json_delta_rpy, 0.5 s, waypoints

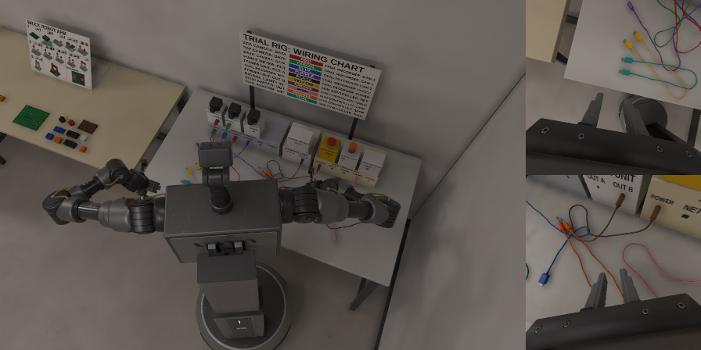R 368 -337 118, 45 10 -89, 20 -98 -1, 24. L 390 343 210, 34 -16 -93, -42 -91 0, 36. Base. Camera -492 -100 1874, 48 -2 -88, -7 -100 -1

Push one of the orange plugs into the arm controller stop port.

{"right": {"position": {"x": -0.3, "y": -0.3, "z": 0.2}}, "left": {"position": {"x": 0.6, "y": -0.8, "z": -0.1}}, "base": {"forward": 0.0, "left": 0.0, "turn_left": 11.9}}
